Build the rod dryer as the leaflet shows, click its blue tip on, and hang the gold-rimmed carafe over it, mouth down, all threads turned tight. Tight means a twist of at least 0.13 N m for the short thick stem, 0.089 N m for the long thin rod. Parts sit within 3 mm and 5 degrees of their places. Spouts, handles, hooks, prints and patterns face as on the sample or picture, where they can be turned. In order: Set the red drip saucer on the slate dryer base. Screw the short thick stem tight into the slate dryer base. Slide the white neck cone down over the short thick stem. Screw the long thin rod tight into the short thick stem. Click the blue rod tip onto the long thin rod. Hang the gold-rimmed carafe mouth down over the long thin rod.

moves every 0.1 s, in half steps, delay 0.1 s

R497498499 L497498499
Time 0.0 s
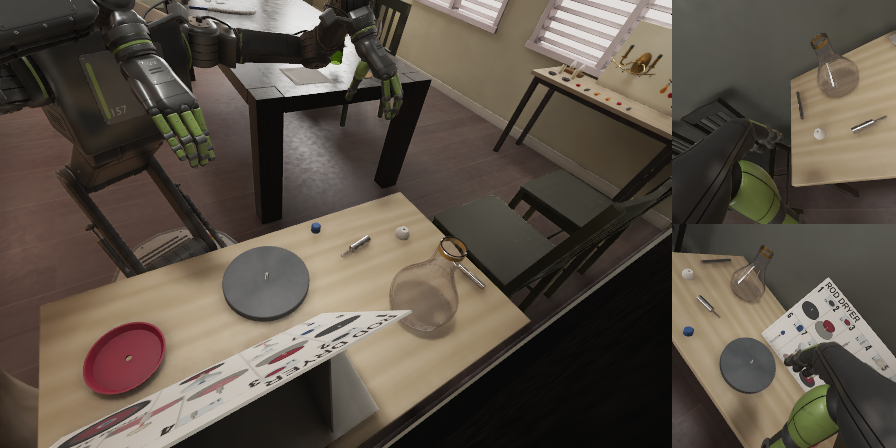C546 R443580373500600500580500440096t515488623i521606624m504606625r487607622l472604602e385540321 L531580432499600500419499559096t515512623i521394624m504394625r487393622l472396602e494577505

hold
Ri501500500r500489501l500498501
Ri502500500m501500500r500458494l502476507
Ri502500500m502500500r502437467l506446496
Rm502500500r503450448l507439468
Rr502477457l505462455
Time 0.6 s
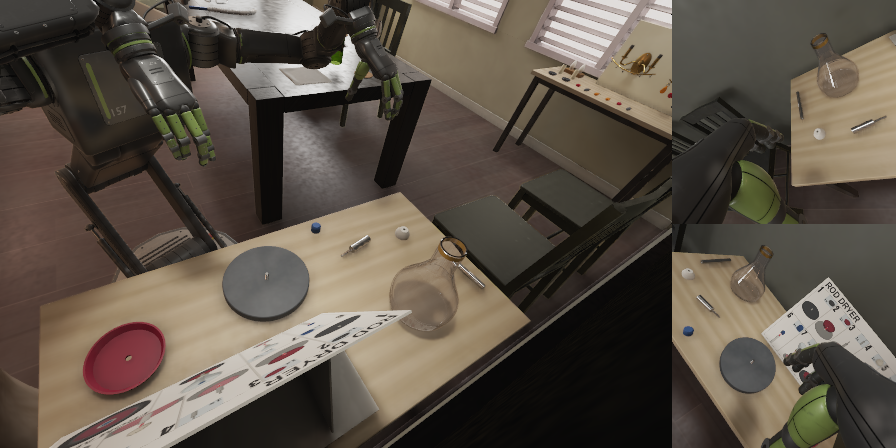C546 R443580372500600500580500440096t515488623i523605624m505606625r488550602l476562605e385540321 L531580432499600500419499559096t515512623i521394624m504394625r487393622l472396602e494577505

Rl501489465
Rl500500486
Rt500501500i501499500m500499500r500501495l500501494
R493498483502506499500t500512501i500485501m500488500
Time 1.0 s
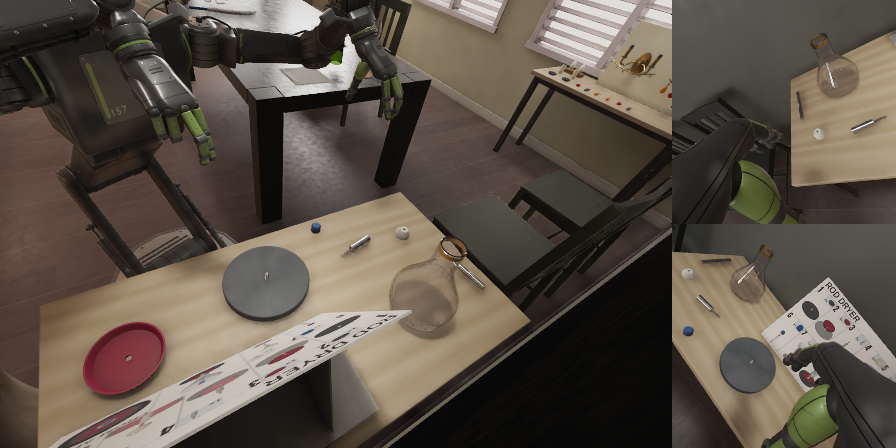C546 R443580372500600500580500440096t515488623i523605624m506606625r490539570l478538563e385540321 L531580432499600500419499559096t515512623i521394624m504394625r487393622l472396602e494577505

R486496458504514500500i500485501
R478496429507524501500t500514501i500487500m500488500e445514474 L496496500
R473496407508530503500t500512500i500489500m500488500e424504474
R471500397510534502500t500513500i500488500m500488500e420508476
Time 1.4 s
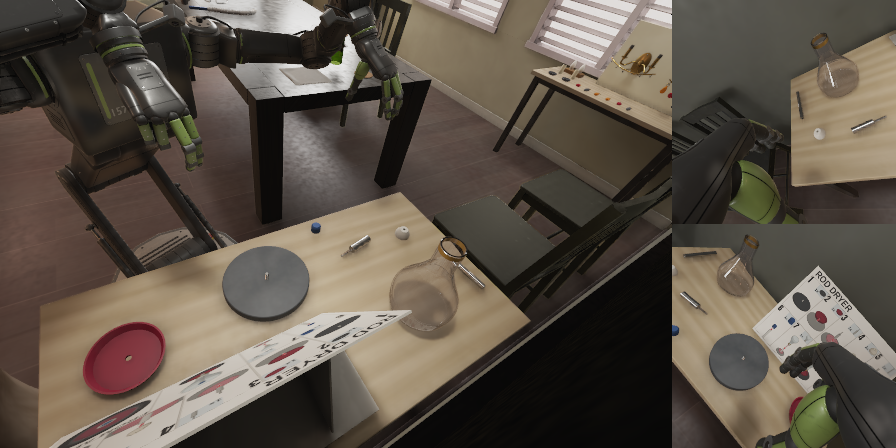C546 R440580362499600504571503430074t515502624i524589625m506593625r490540566l478539560e374542316 L531580432499600500419499559096t515512623i521394624m504394625r487393622l472396602e494577505

R470506400510536502500t500513500i500488500m500488500
R471520402510536502500t500512500i500488500m500488500
R474532404509534505500t500510500i500488500m500488500
R473542407509534505500t500509500i500489500m500488500
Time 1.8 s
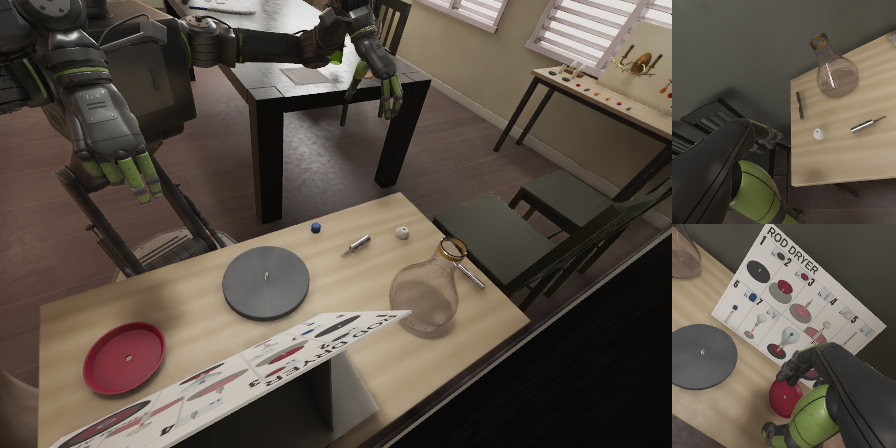C546 R435583340500599513550511414043t515518624i523573625m506577625r490540566l478539560e360548311 L531580432499600500419499559096t515512623i521394624m504394625r487393622l472396602e494577505

R473552412508536503500t500509500i500495500
R474558415509536501500t500503500i500497500m500495500
R476564419510536502500t500504500m500496500
R476568423508536503500t500503499i500497499m500498499l501500499
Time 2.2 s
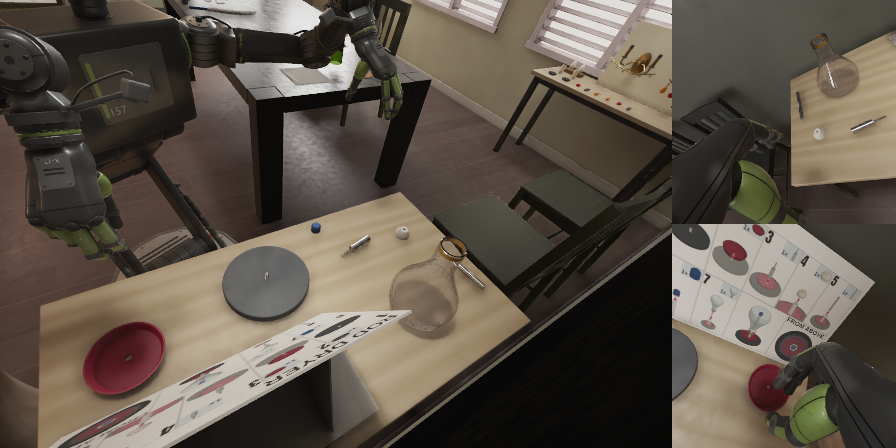C546 R430595321501598520526519405025t515526625i523565626m506567626r490540566l478539560e351557309 L531580432499600500419499559096t515512623i521394624m504394625r487393622l472396602e494577505

R477572427508534503500t501511497i499494498m500494498r500500498l501500498
R479576431508534503500t500504499i500498499m500498499r500500499l500500499e481528497
R480580434508536503500t500508498i500497499m500496499r500500498l500500498e490526498
R480582439508536503500t499495501i501504501m500502501r500500501l500500501e495524498
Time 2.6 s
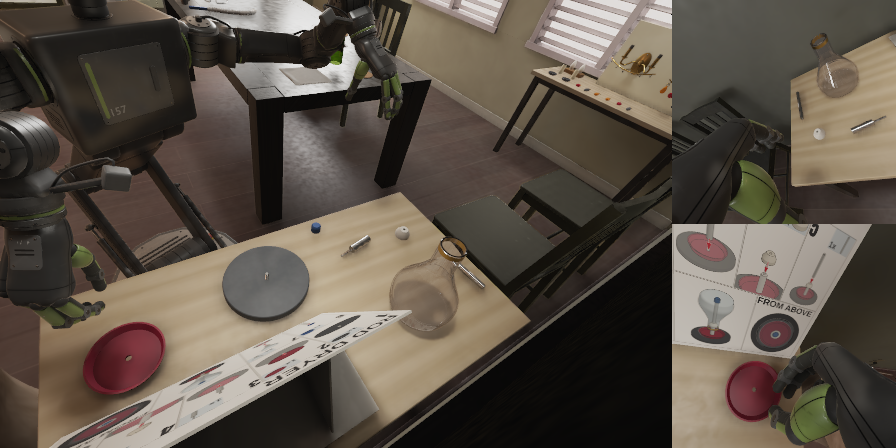C546 R426611305505596527500527404014t516533623i523561624m506562624r490540565l479539559e347564308 L531580432499600500419499559096t515512623i521394624m504394625r487393622l472396602e494577505

R480584439510534502500t500501500i500500501m500499500r500501500l501500500e501532497
R480582439509534501500t500495502i500503501m500503501r500500501l500500501
R481584441507534501500r500500501
R485578454505526502500t500497501l500500501
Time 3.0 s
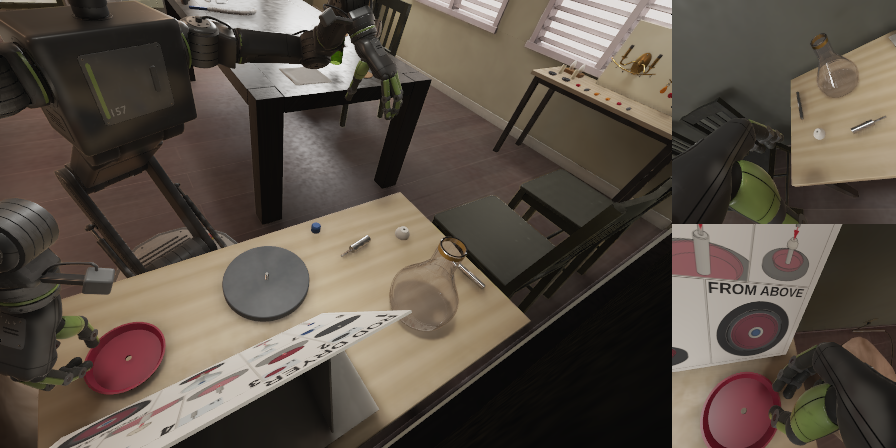C546 R422630292511594532474534409017t515531624i523563625m506563625r490540565l479539559e347571308 L531580432499600500419499559096t515512623i521394624m504394625r487393622l472396602e494577505

R491568478503514501500
R496544495500506500500
R498518501
hold
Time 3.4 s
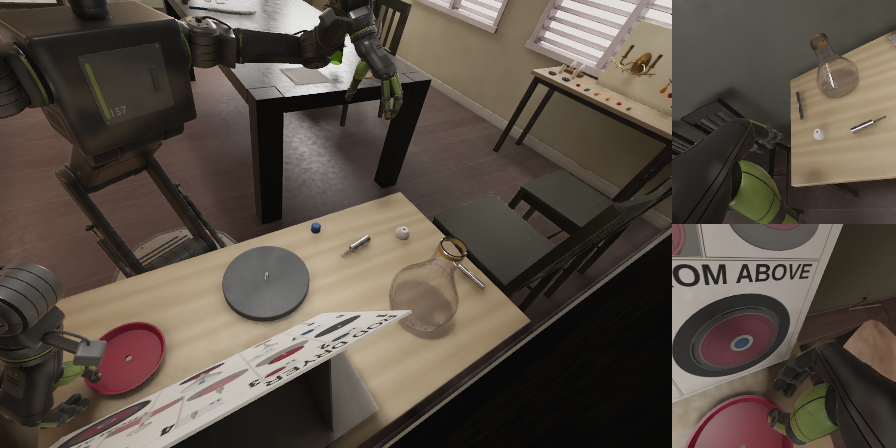C546 R421643287513594533465535413020t515529624i523564625m506564625r490540566l479539560e349574307 L531580432499600500419499559096t515512623i521394624m504394625r487393622l472396602e494577505

hold
hold
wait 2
R499494503
hold
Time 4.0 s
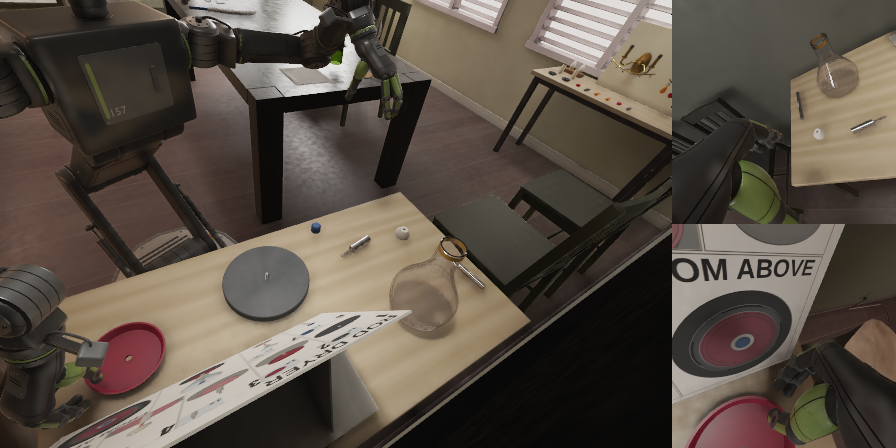C546 R421642287513594532465535413020t515529624i523564625m506564625r490540566l479539560e349574307 L531580432499600500419499559096t515512623i521394624m504394625r487393622l472396602e494577505

hold
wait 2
R498500505
R498500510
R498504510
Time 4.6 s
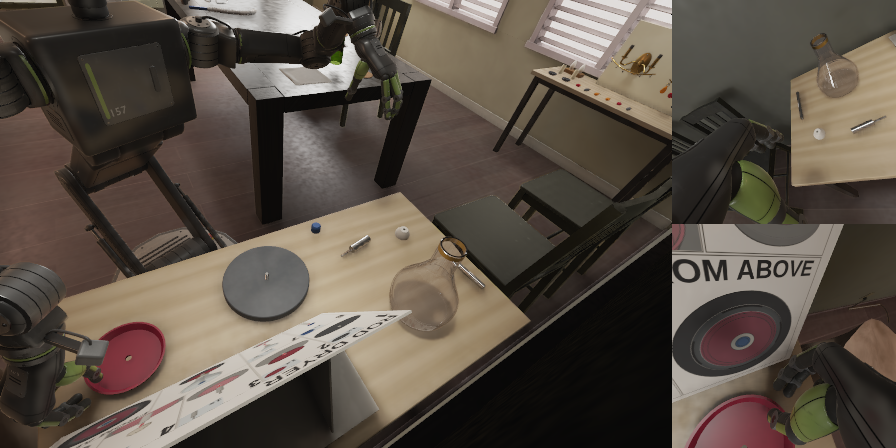C546 R421642288513594532465535413020t515529624i523564625m506564625r490540566l479539560e349574307 L531580432499600500419499559096t515512623i521394624m504394625r487393622l472396602e494577505

R497508508
R497510503
R498510501
R499510503
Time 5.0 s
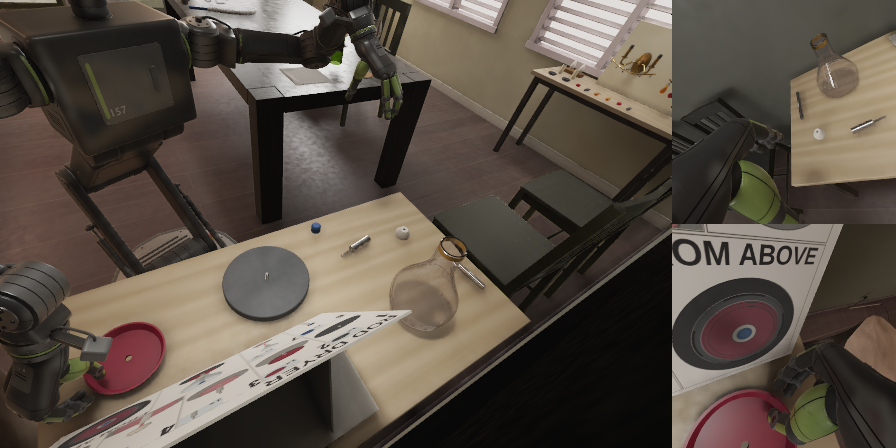C546 R420644288513594532465535413020t515529624i523564625m506564625r490540566l479539560e349575307 L531580432499600500419499559096t515512623i521394624m504394625r487393622l472396602e494577505

R499510503
R498508501
R498508501
R498498501
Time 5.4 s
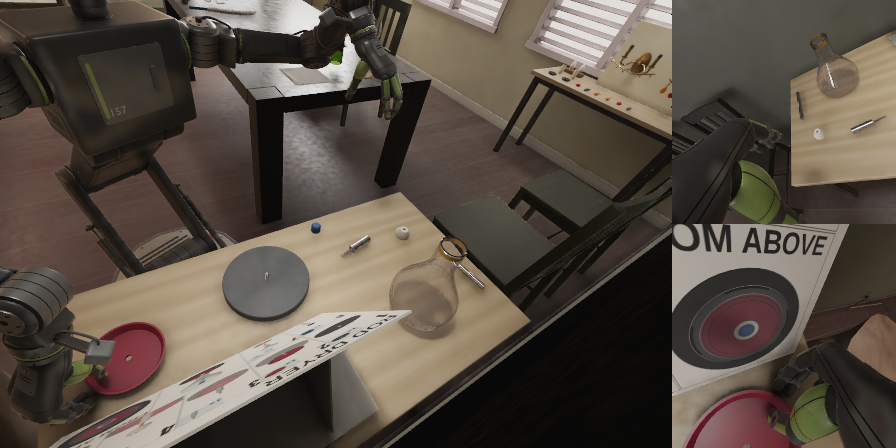C546 R420646288513594532465535413020t515529624i523563625m506564625r490540566l479539560e349576307 L531580432499600500419499559096t515512623i521394624m504394625r487393622l472396602e494577505

hold
Ri501502501
hold
hold
hold
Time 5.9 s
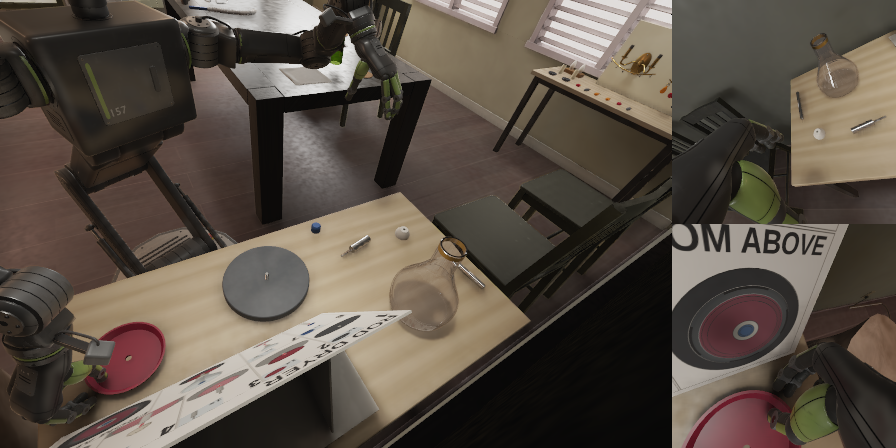C546 R420646289513594532465535413020t515529624i524564625m506564625r490540566l479539560e349576307 L531580432499600500419499559096t515512623i521394624m504394625r487393622l472396602e494577505

Rt500501500i500500501m500499500
Rt500505500i500496500m500496500
Ri500495500
R499500503t500505500i500494500m500496500
Rt500504500i500495500m500496500
Rt500504500i500494500m500496500
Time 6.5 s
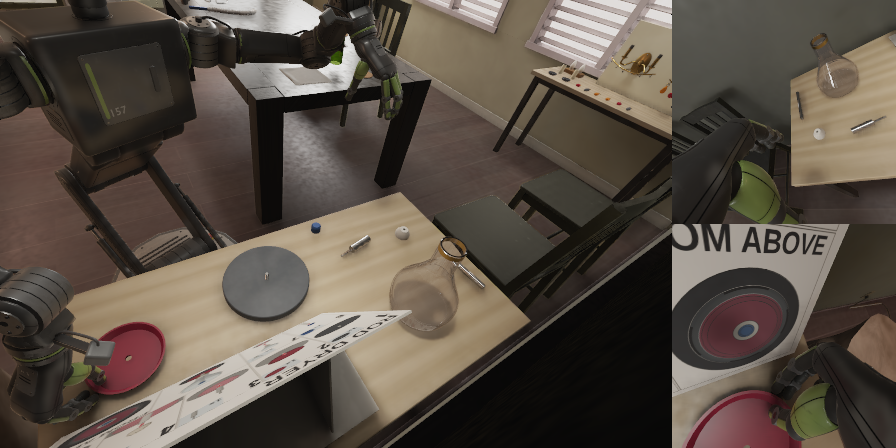C546 R420647289513594532465535413011t515534624i524559626m506560625r490540566l479539560e349576308 L531580432499600500419499559096t515512623i521394624m504394625r487393622l472396602e494577505

Rt500504500i500494500m500495500
Rt500504500i500495500m500495500
Rt500504500m500495500
Rt500502499i499497499m501500500
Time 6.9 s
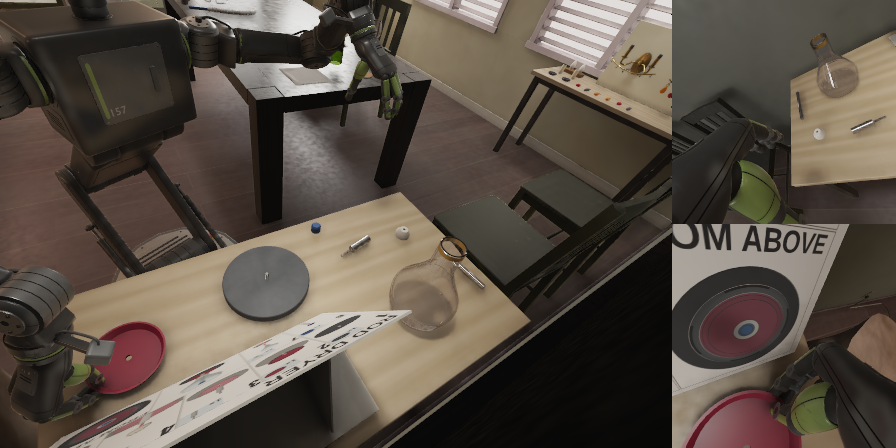C546 R420646289513594532465535413000t515538625i524553626m506554625r490540566l479539560e349576307 L531580432499600500419499559096t515512623i521394624m504394625r487393622l472396602e494577505

R500500500t501510496i498493497m500498498r500500498l500500499
Rt502517493i497490496m499494496r500500497l501500497
R498500501t502521491i497488495m499492495
Rr500500497l501501497
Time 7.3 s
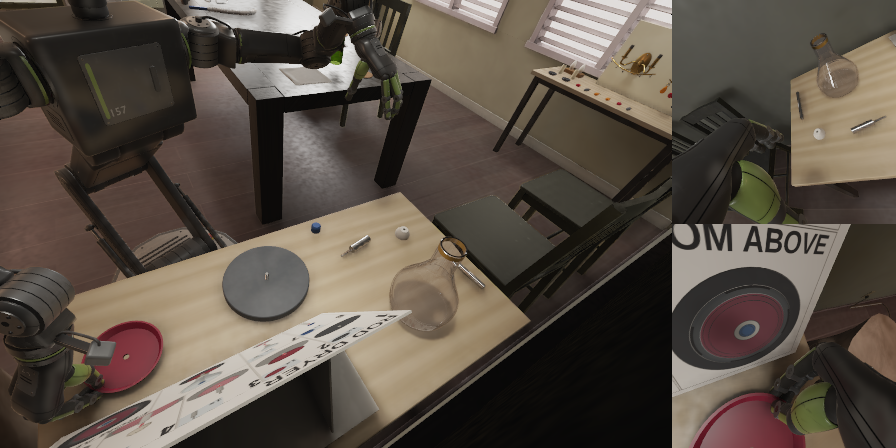C546 R421647289513594532465535413000t515540624i524551626m506553624r490540564l479539558e349576307 L531580432499600500419499559096t515512623i521394624m504394625r487393622l472396602e494577505

Rr500500497l501500497
Rt502513495i497492497m500496498l501500498
Rr500500497l500500498
Rl500500498
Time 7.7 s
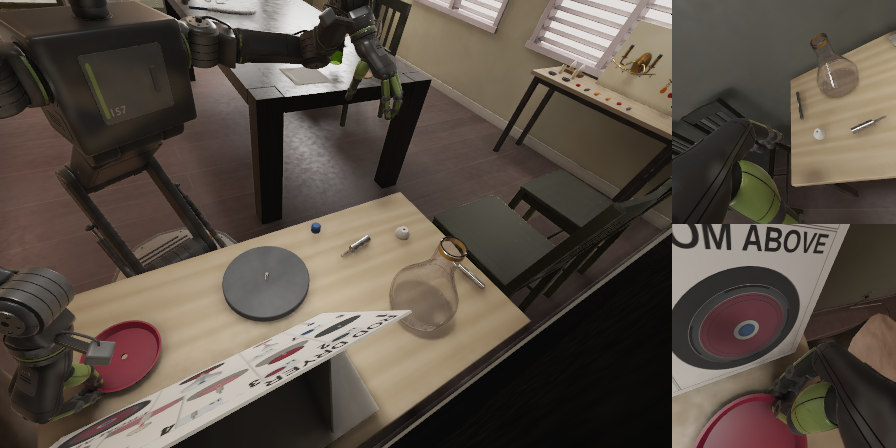C546 R420647289513594532465535413000t515540624i525551626m506553624r490540561l479539555e349576307 L531580432499600500419499559096t515512623i521394624m504394625r487393622l472396602e494577505

Rr500501497l500500498
hold
Rr500501498l500501498
hold
R498500501
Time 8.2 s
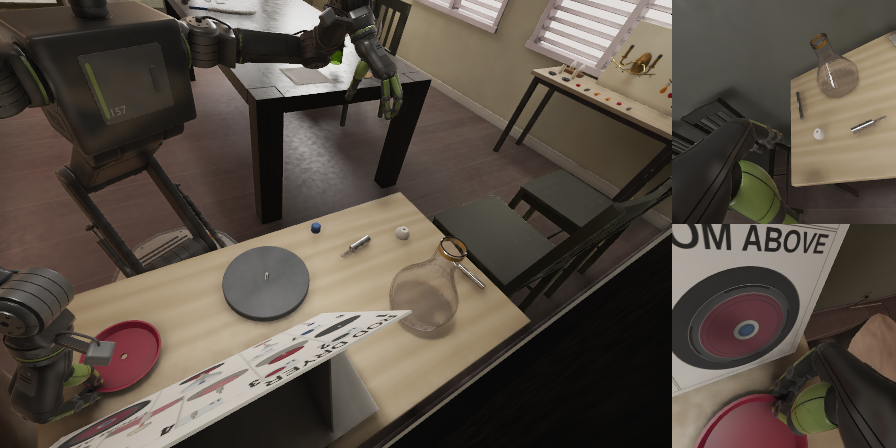C546 R420647289513594532465535413000t515540624i524551626m506553624r490541557l479540551e349576307 L531580432499600500419499559096t515512623i521394624m504394625r487393622l472396602e494577505

Rr499501499l500501499
hold
Rt502516494i497491496m499494497r500501499l500501500
Rt503518493i496490496m499493497r500502499
R499496503t503520492i496489495
R502472504
R510450509t503516494i498490496m500494497
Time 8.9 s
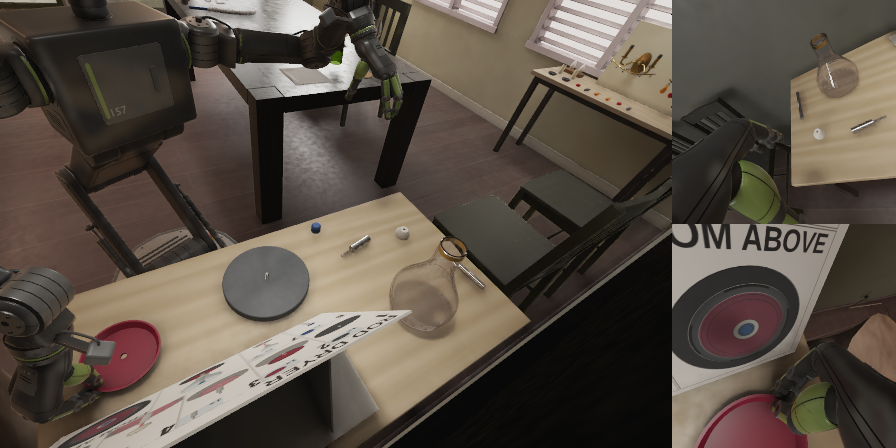C546 R420645289513594532465535413000t515541624i523551626m506553624r490543556l478542551e349575307 L531580432499600500419499559096t515512623i521394624m504394625r487393622l472396602e494577505

R533446531503506497500t503513495i498491496m500495497
R558456553505510496500t503514494
R570466566507510497500t503517493i498490496m499494497
R573472569507510497500t503520492i498490496m499493497
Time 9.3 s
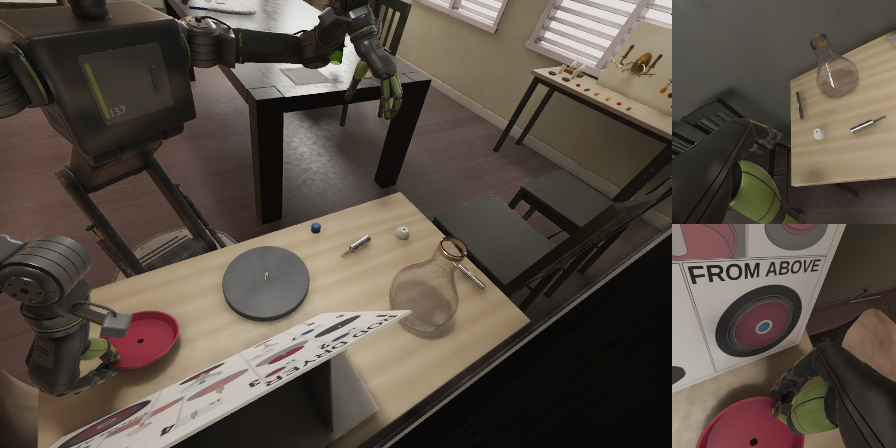C546 R431635299517592535461539416000t515539624i524550625m506553624r490543556l478542551e357573307 L531580432499600500419499559096t515512623i521394624m504394625r487393622l472396602e494577505

R573476569507512495500t504521492i497490496
R573478569507512495500
R571482569507510497500e574494514
R572486571507510497500e575494518
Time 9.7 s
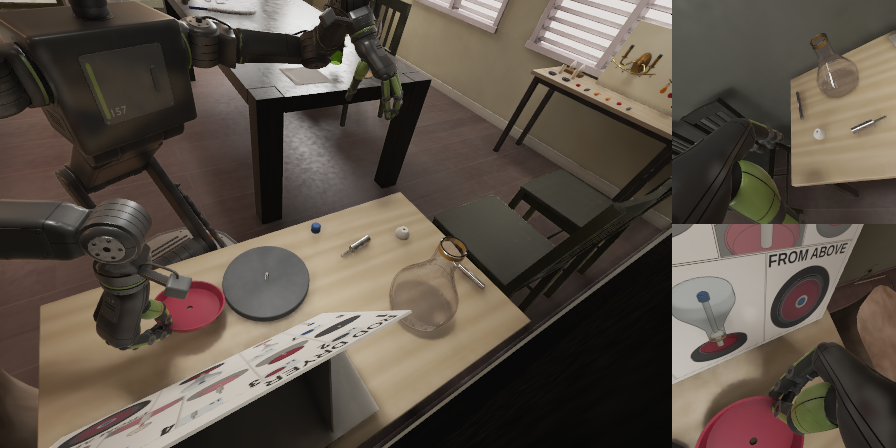C546 R448631314522590537455543422000t515540624i524551626m505553624r490543556l478542551e373572309 L531580432499600500419499559096t515512623i521394624m504394625r487393622l472396602e494577505

R574492571507512495500e575496522
R574496571507512495500
R570498568507510495500
R564502562507510495500
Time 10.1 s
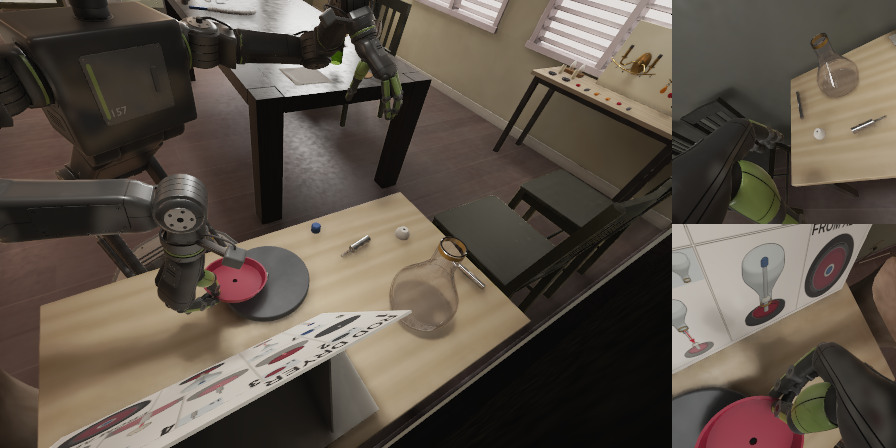C546 R464630329528588540450548428000t515540624i524551626m505553624r490543556l478542551e389572315 L531580432499600500419499559096t515512623i521394624m504394625r487393622l472396602e494577505

R546514546505508496500
R526520526
R508512509
R501502502
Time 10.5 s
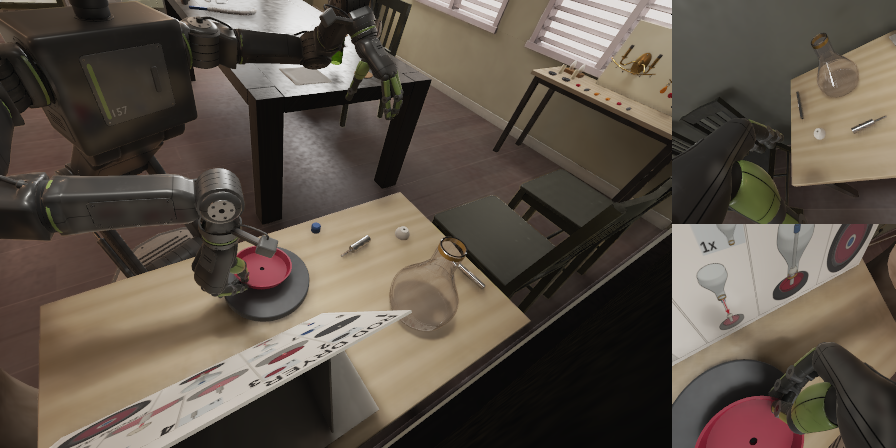C546 R472634336530586540448550431000t515540624i524551626m505553624r490543556l478542551e396575319 L531580432499600500419499559096t515512623i521394624m504394625r487393622l472396602e494577505

hold
hold
hold
hold
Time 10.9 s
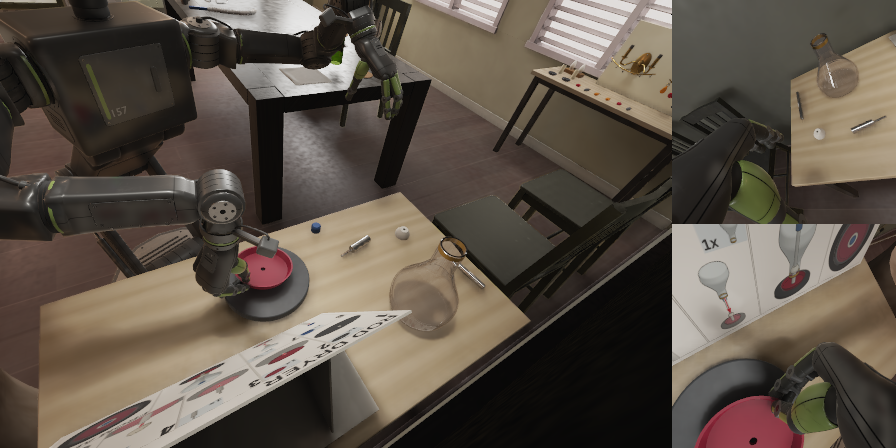C546 R472634336530586540448550431000t515540624i524551626m505553624r490543556l478542551e396575319 L531580432499600500419499559096t515512623i521394624m504394625r487393622l472396602e494577505

R495496498
hold
hold
R499498498502500499500
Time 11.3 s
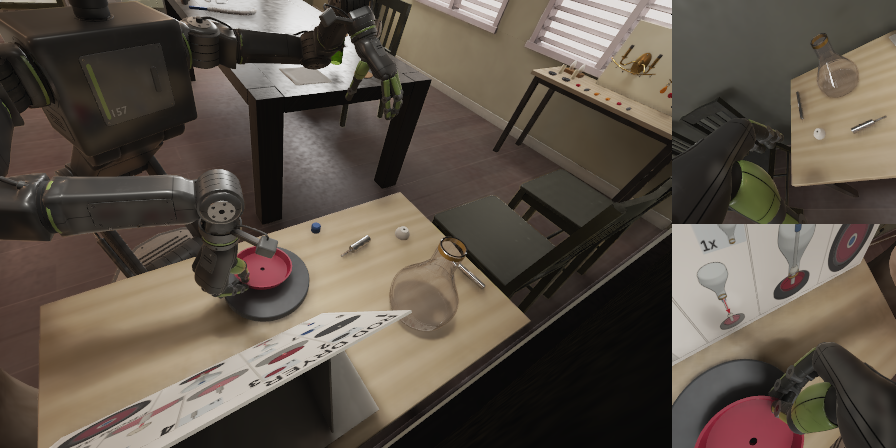C546 R471634336530586540449550431000t515540624i524551626m505553624r490543556l478542551e396575319 L531580432499600500419499559096t515512623i521394624m504394625r487393622l472396602e494577505

R502500495506500498500
R505504491508500494500
R504506489510502493500
R505506491508502494500
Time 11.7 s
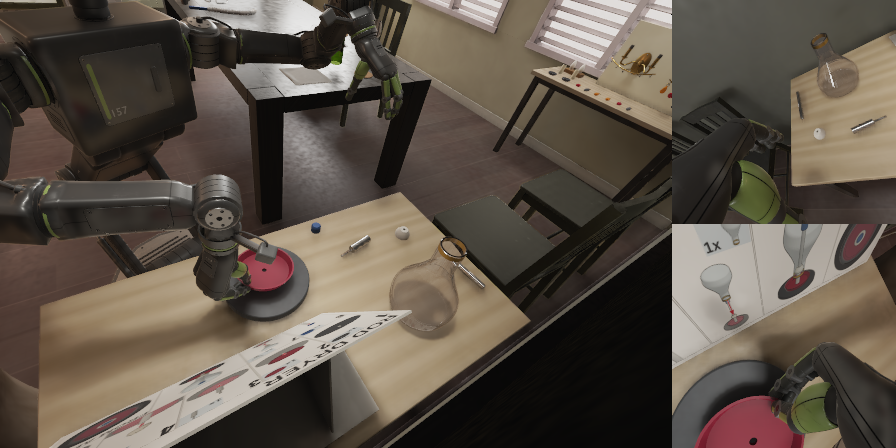C546 R473634335533583545450556434000t515540624i524551626m505553624r490543556l478542551e395576318 L531580432499600500419499559096t515512623i521394624m504394625r487393622l472396602e494577505

R502502495505500496500
hold
hold
hold
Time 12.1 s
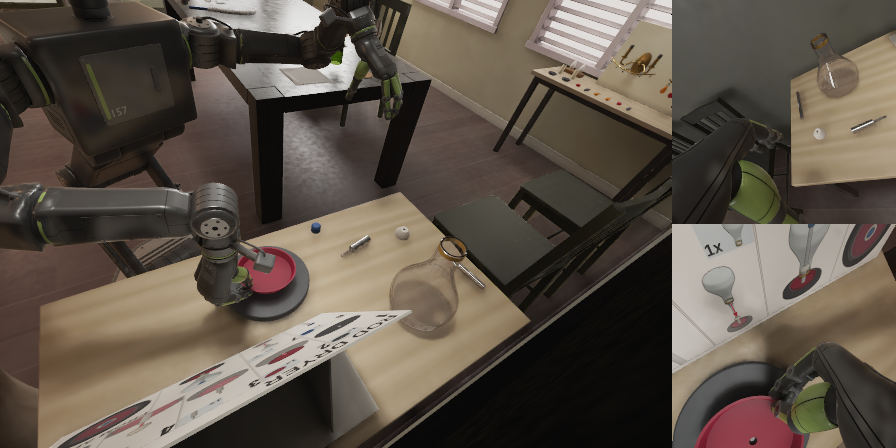C546 R474635334534582546451558435000t515540624i524551626m505553624r490543556l478542551e394577318 L531580432499600500419499559096t515512623i521394624m504394625r487393622l472396602e494577505

R495498498506500498500
R493498494510500498500
R493500494512500497500
R494500496510500498500
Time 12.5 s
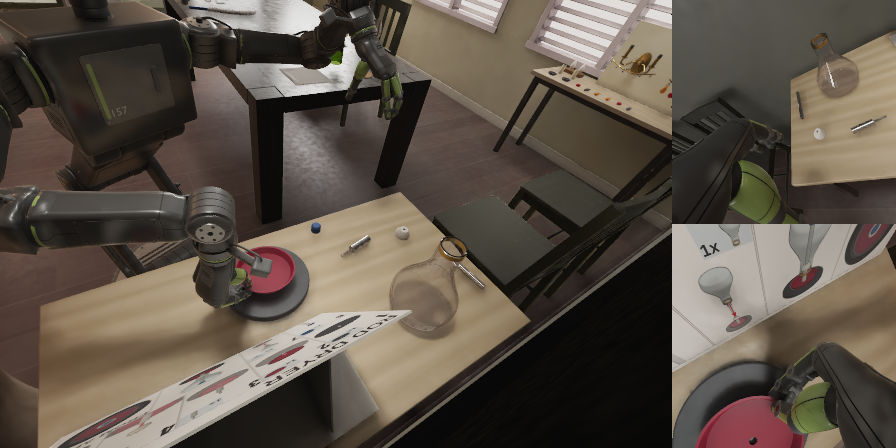C546 R473635334536578551452562438000t515540624i524551626m505553624r490543556l478542551e393578317 L531580432499600500419499559096t515512623i521394624m504394625r487393622l472396602e494577505

R495498498506500498500
hold
hold
R497498499
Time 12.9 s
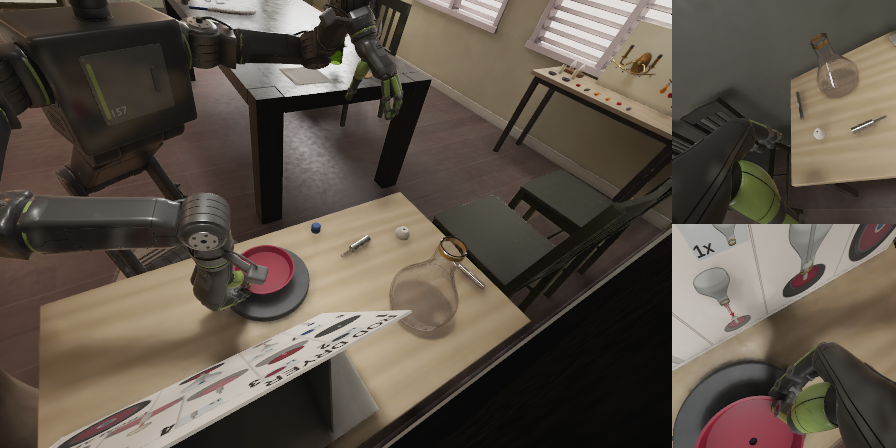C546 R473635333536577553452564440000t515540624i524551626m505553624r490543556l478542551e392578317 L531580432499600500419499559096t515512623i521394624m504394625r487393622l472396602e494577505

hold
R500502500
R501504502
R502506504
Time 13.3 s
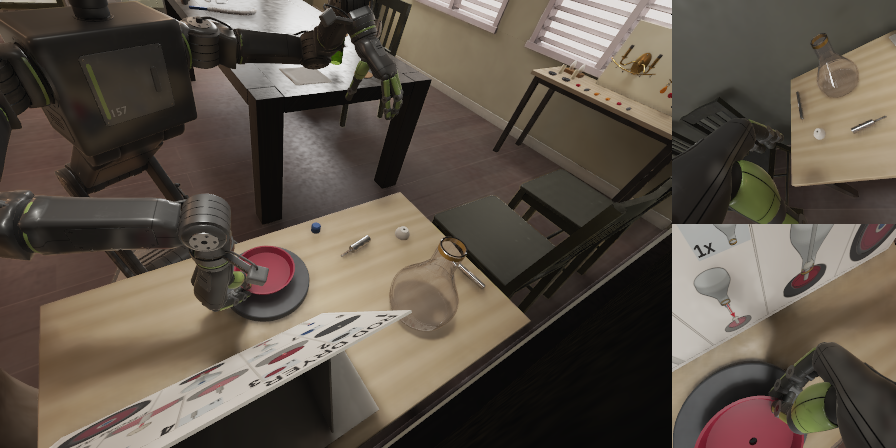C546 R473636333536577553452564440000t515540624i524551626m505553624r490543556l478542551e392579317 L531580432499600500419499559096t515512623i521394624m504394625r487393622l472396602e494577505

R501506502
R498506501
R497506499
R497506499
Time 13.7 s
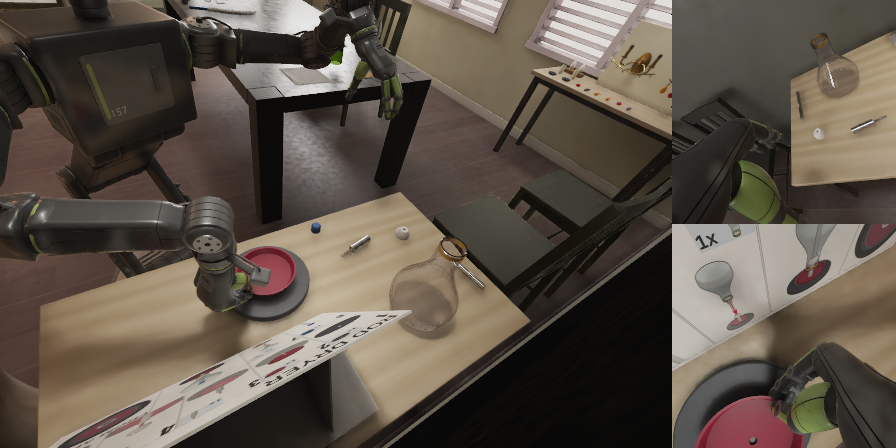C546 R474637334536577553452564440000t515540624i524551626m505553624r490543556l478542551e392579317 L531580432499600500419499559096t515512623i521394624m504394625r487393622l472396602e494577505

R497506499
R497506499
R497508499
R498508501
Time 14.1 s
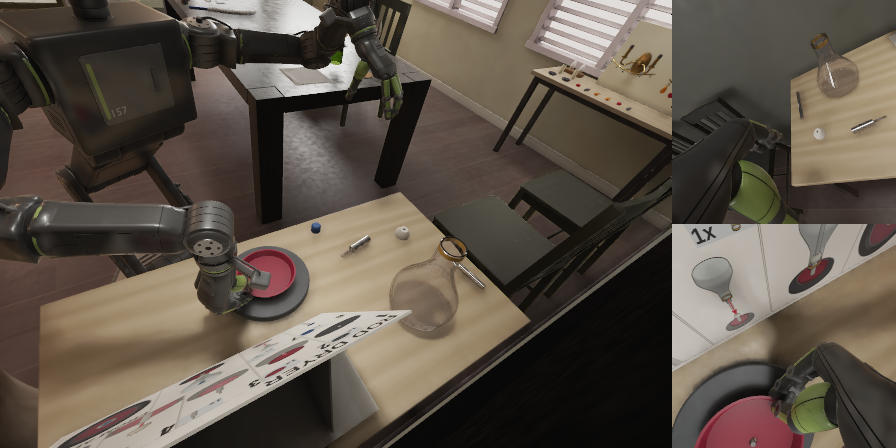C546 R474640334536577553452564440000t515540624i524551626m505553624r490543556l478542551e393581317 L531580432499600500419499559096t515512623i521394624m504394625r487393622l472396602e494577505

R498506501
R497504499t503520491i497488495
R496506500
R496498502
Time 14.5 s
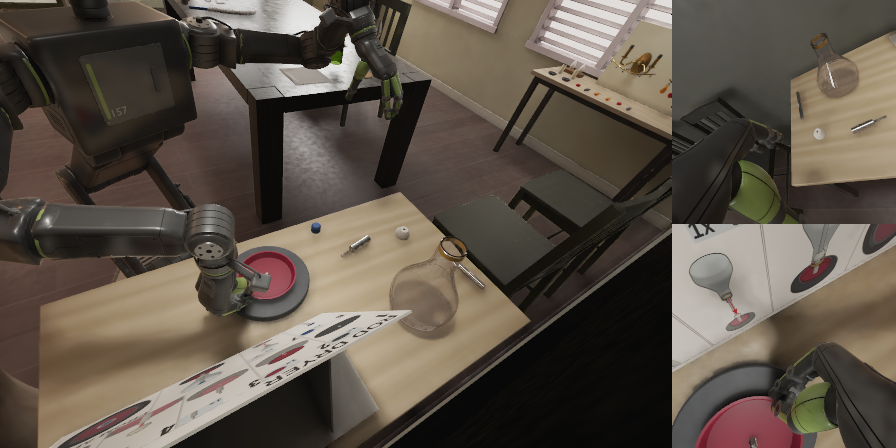C546 R474640333537577552452564440000t514545622i523547624m505550623r490543556l478542551e392581317 L531580432499600500419499559096t515512623i521394624m504394625r487393622l472396602e494577505

R498504505t503513495i498494497m500496498
Rt503510496m500497498
Rt502505498i499497498m501499499r500499501
Rt502500500i499499499m501501500r500499502l501499502
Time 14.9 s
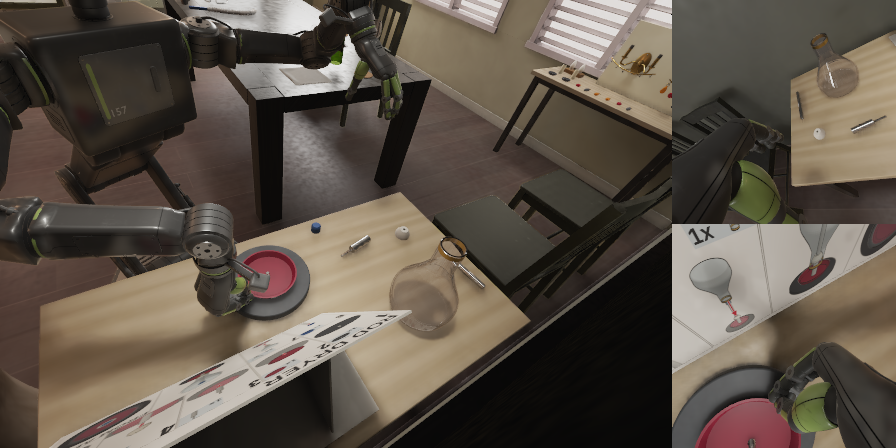C546 R474640333537577553452564440000t514546622i524548624m506551623r490543556l478542551e392581317 L531580432499600500419499559096t515512623i521394624m504394625r487393622l472396602e494577505

Rr500499504l501499503
Rr500499504l501499503
Rl500499502
Rr500499502l500500502
